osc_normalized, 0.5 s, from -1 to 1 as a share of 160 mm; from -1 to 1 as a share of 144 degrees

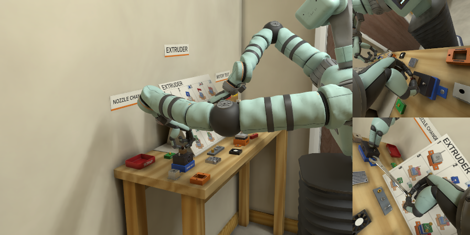R 502 -136 123, -1 0 -100, 99 10 -1, 0, tips 15 29 91, 15 49 92, 5 29 64. L 580 76 67, 0 1 -100, 73 68 0, 5, tips 15 -27 91, 15 -53 92, 6 -36 62. Base. Camera 295 1050 404, 29 -93 -22, -96 -29 -4

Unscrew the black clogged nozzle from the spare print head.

[0.001, -0.002, -0.001, 0.000, 0.000, 0.000, 1.00, 0.000, 0.000, 0.000, 0.000, 0.000, 0.000, 0.000, 0.000, 0.000, 0.001, -0.002, 0.000, 0.000, 0.000, 0.000, 1.00, -0.001, -0.010, 0.001, 0.002, 0.042, 0.001, 0.000, 0.000, 0.000, 0.000, 0.000, 0.000]
